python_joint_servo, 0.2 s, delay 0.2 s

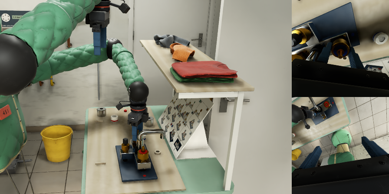R joints 127 40 -83 113 129 -105 80, 538 -97 1376, 0 0 -100, 0 -100 0, 110. L joints 101 44 -104 119 93 -80 -127, 659 126 940, 0 0 -100, 36 93 0, 45. Torso joints 616. Camera 712 -1147 1593, -2 94 -35, 100 3 3
right.servo_j([2.222, 0.695, -1.449, 1.970, 2.257, -1.837, 1.402])
right.gripper.move(0.110)
left.servo_j([1.761, 0.763, -1.819, 2.084, 1.626, -1.400, -2.209])
left.gripper.move(0.045)
torso.move(0.616)

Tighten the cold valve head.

right.servo_j([2.220, 0.697, -1.450, 1.974, 2.254, -1.834, 1.403])
left.servo_j([1.752, 0.764, -1.814, 2.084, 1.621, -1.401, -2.490])
left.gripper.move(0.060)
torso.move(0.618)
